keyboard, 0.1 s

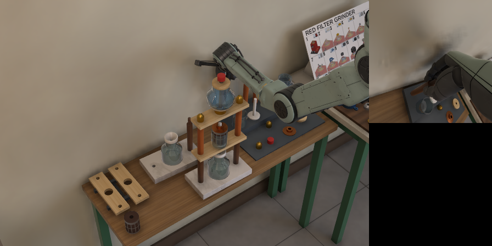R 120 1297 1600, -1 100 0, 23 1 97, 12, tips 20 39 149, 31 69 150, 8 72 150, -13 49 72. Base. Camera 1509, -2 68 73, 100 2 0

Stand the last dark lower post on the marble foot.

> a6 r14 s15 k1 q2 x12 thumb 0 2 0 index 0 -1 0 middle 0 -1 0
